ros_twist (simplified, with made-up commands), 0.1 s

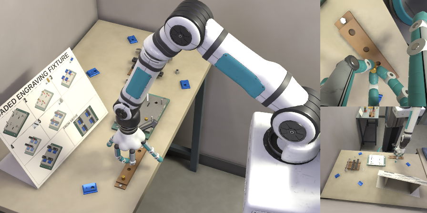R 541 -132 55, 0 0 -100, 19 98 0, 8, tips 0 -12 145, 98 -32 141, 7 10 145, -7 10 145, -94 -30 144. Base. Camera 247 917 1364, 13 -70 -70, -98 -19 1

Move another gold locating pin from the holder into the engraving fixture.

twist: {linear: {x: -0.026, y: -0.254, z: 0.063}, angular: {x: 0.00, y: 0.00, z: 0.00}}
gripper: {position: 0.000}
thumb: {thumb_x: 0.000, thumb_y: 0.000, thumb_z: 0.000}
index: {index_x: 0.000, index_y: 0.000, index_z: 0.000}
middle: {middle_x: 0.000, middle_y: 0.000, middle_z: 0.000}
ring: {ring_x: 0.000, ring_y: 0.000, ring_z: 0.000}
little: {little_x: 0.000, little_y: 0.000, little_z: 0.000}
cmd_vel: {linear: {x: 0.000, y: 0.000}, angular: {z: 0.00}}
